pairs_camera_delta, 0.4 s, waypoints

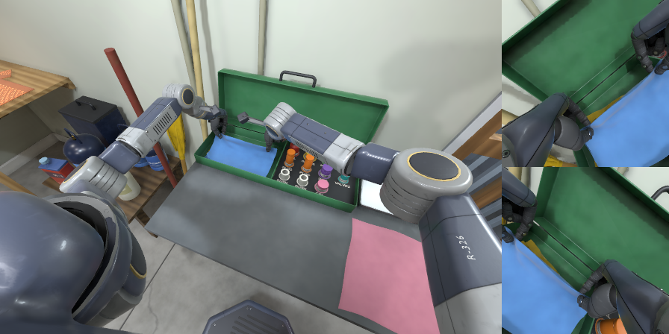R 64 -73 741, -10 62 78, 22 -75 63, 0, tips 15 36 124, 17 50 125, 7 44 66, -10 42 59, -22 41 53. L -110 -125 786, 9 69 72, -53 64 -55, 0, tips 16 -37 124, 17 -51 124, 7 -45 62, -10 -43 56, -22 -42 51. Base. Head 22 50. Camera 587, 0 -64 -77

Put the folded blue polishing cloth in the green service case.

R: position x=+8 y=+3 z=+31 rotation rx=+0.3 ry=+0.0 rz=+0.1 thumb thumb_x=+1 thumb_y=+7 thumb_z=-2 index index_x=+1 index_y=-6 index_z=-2 middle middle_x=+0 middle_y=+1 middle_z=-4 ring ring_x=+0 ring_y=+1 ring_z=-3 little little_x=+0 little_y=+1 little_z=-2 | L: position x=+8 y=+3 z=+31 rotation rx=+0.4 ry=+0.0 rz=-0.1 thumb thumb_x=+1 thumb_y=-9 thumb_z=-3 index index_x=+1 index_y=+8 index_z=-3 middle middle_x=+0 middle_y=+0 middle_z=+0 ring ring_x=+0 ring_y=+0 ring_z=+0 little little_x=+1 little_y=+1 little_z=+0 | base forward=+0 left=+0 turn_left=+0.0
